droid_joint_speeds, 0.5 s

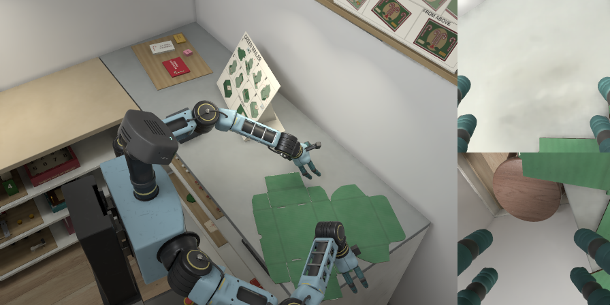R joints 60 49 -69 92 -139 89 145, 572 -336 67, 31 -38 -87, 30 91 -29, 64, tips 19 -40 131, 19 40 131, -19 40 131, -19 -40 131. L joints 91 14 -119 55 -108 44 -54, 720 136 74, 61 6 -79, -29 -91 -29, 102, tips 19 59 131, 19 -59 131, -19 -59 131, -19 58 131. Torso joints 681. Base. Camera -68 -778 1394, 29 61 -73, 89 -45 -2

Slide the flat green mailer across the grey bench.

[-0.07, -0.05, -0.04, -0.07, -0.06, -0.08, 0.04, 0.42, 0.000, 0.000, 0.000, 0.000, 0.000, 0.000, 0.000, 0.000, 0.000, 0.000, 0.000, 0.000, -0.11, -0.05, -0.02, -0.11, -0.04, -0.07, 0.02, 0.09, 0.000, 0.000, 0.000, 0.000, 0.000, 0.000, 0.000, 0.000, 0.000, 0.000, 0.000, 0.000, 0.000, 0.000, 0.000, 0.000]
